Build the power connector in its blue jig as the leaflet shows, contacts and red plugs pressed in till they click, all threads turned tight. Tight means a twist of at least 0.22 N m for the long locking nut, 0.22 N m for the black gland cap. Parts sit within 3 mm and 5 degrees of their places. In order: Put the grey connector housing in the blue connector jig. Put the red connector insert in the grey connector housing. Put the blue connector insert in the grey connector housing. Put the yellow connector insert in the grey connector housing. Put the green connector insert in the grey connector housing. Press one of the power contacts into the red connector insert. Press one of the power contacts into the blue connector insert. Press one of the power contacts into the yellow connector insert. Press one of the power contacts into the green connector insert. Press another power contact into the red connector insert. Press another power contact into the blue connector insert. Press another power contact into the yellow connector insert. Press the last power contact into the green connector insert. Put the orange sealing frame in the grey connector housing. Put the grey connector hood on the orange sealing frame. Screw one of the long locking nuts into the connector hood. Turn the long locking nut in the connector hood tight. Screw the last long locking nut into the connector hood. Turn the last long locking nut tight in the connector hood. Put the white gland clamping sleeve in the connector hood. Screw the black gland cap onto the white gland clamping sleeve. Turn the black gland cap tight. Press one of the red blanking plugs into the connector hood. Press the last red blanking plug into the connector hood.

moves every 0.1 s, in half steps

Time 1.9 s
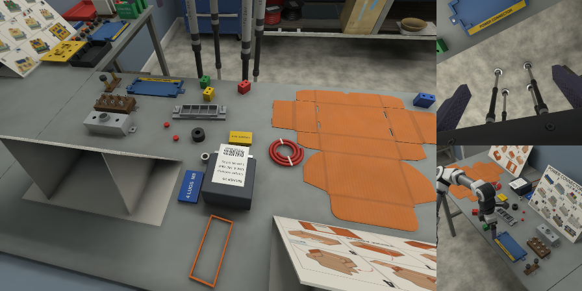C553 R439567454500600501409500541110e526535449

hold
R502504491500494500500
R509510478500484500500
R517518459500468500500
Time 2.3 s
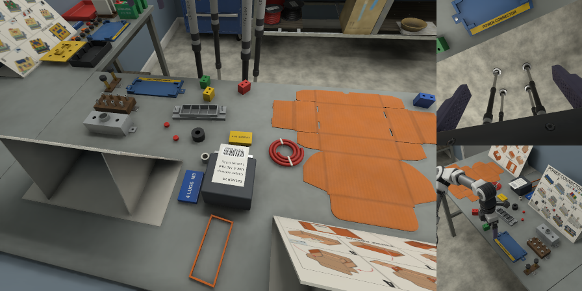C553 R440568451500600501406500534110e527535449

R525526442500452500500
R531532426500440500500
R534538416500432500500
R534540410500428500500e527496521
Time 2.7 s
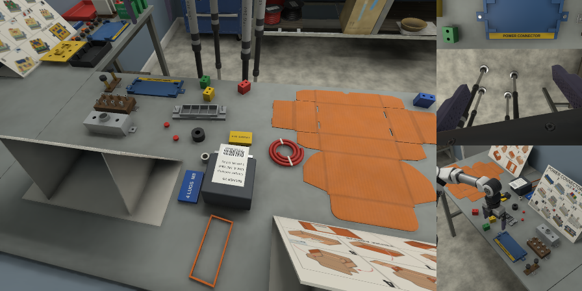C553 R447575435500600501400500491110e533536453

R535540409499426499500
R535540409499428499500
R535540409499428501500e511522496
R538540408499428501500e509536487
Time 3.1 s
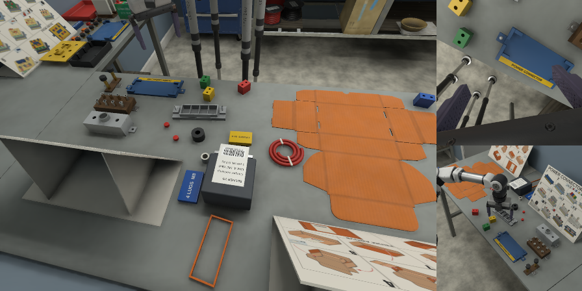C553 R455583417500600501418500443110e536537455

R535540409500428500500e503530487
R534540410499428499500
R534540410499426499500
R534538413499430499500
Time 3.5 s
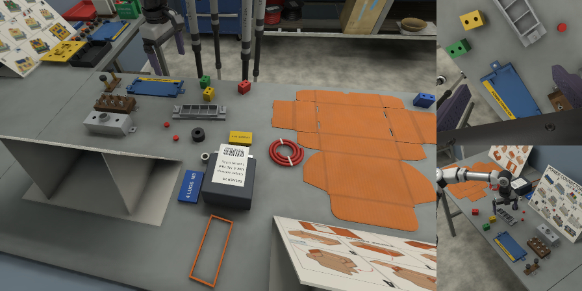C553 R463592398500600501457501410110e536541452

R532536419500436500500
R526530435497448500500
R518524452497462500466
R510522471497478500500
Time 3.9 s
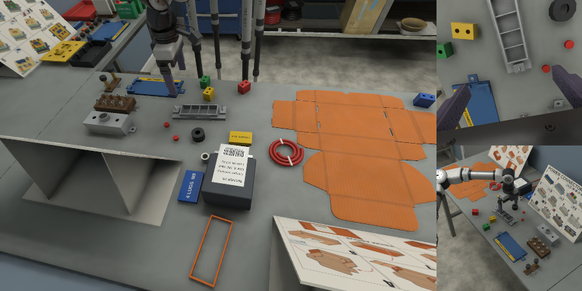C553 R469598386500600500490500401107e534543450

R505526486500490500500
R501522496500496500500
hold
hold
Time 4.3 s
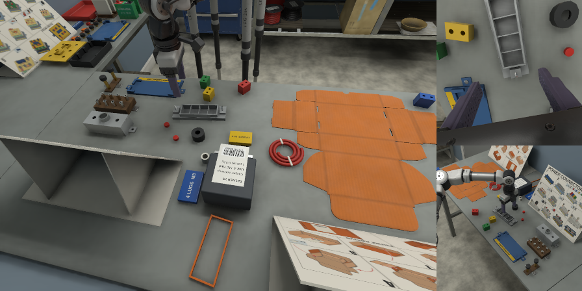C553 R469601385500600500493500400076e534545449

hold
hold
R508514497
R519530493500502500500
R533552489
